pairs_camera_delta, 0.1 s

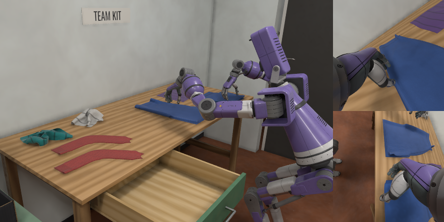R 460 -106 2044, 30 85 44, -89 41 -20, 69, tips 15 5 125, 21 89 125, 4 89 126, -13 89 121. L 50 -64 1840, 3 92 38, 80 21 -57, 42, tips 15 -19 124, 21 -75 125, 4 -75 125, -13 -75 121. Base. Camera 1491, 3 -94 -35

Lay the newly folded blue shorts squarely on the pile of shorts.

R: position x=+0 y=+0 z=+0 grip=-1 thumb thumb_x=+0 thumb_y=+0 thumb_z=+0 index index_x=+0 index_y=-1 index_z=+0 middle middle_x=+0 middle_y=+0 middle_z=+0 ring ring_x=+0 ring_y=+0 ring_z=+0 | L: position x=-8 y=-3 z=+1 rotation rx=-1.9 ry=-2.8 rz=+1.6 grip=+1 thumb thumb_x=+0 thumb_y=+0 thumb_z=+0 index index_x=+0 index_y=+0 index_z=+0 middle middle_x=+0 middle_y=-1 middle_z=+0 ring ring_x=+0 ring_y=+1 ring_z=+0 | base forward=+0 left=+0 turn_left=+0.0
